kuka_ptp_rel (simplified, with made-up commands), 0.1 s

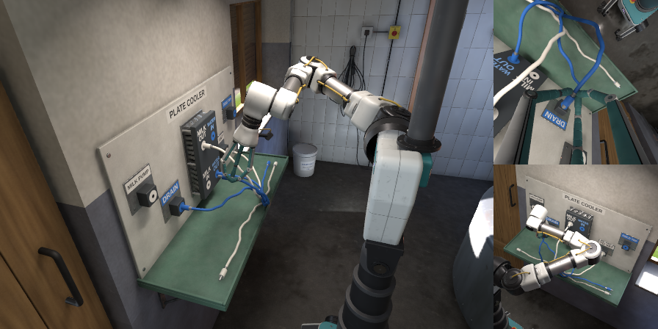R joints 109 41 -93 137 86 -82 -11, 484 -41 240, 32 11 -94, -30 95 1, 4, tips 0 -13 198, 1 4 200, -2 7 196. Torso joints 374. Base. Camera 99 709 782, 35 -79 -50, -92 -38 -4

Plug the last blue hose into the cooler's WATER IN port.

PTP_REL {A1 1.47, A2 3.10, A3 0.83, A4 -0.37, A5 2.24, A6 -1.11, A7 -2.63}
GRIP(61.1)
